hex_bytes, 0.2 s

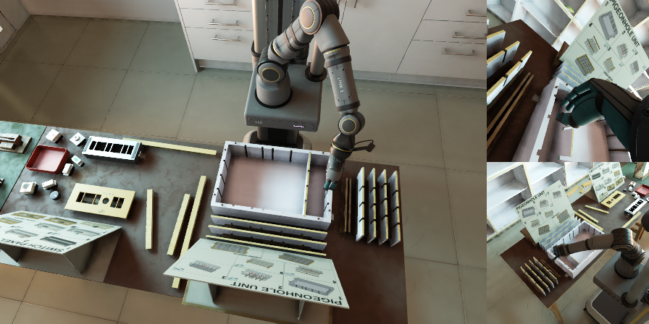R 212 948 413, -1 100 -1, -46 -1 -89, 14, tips 12 26 104, 18 53 105, 3 53 105. Base. Camera 1079, -7 88 47, 100 8 0

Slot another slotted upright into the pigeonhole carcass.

8F080F80E81E8083DED22800800800800800800800800800800800800
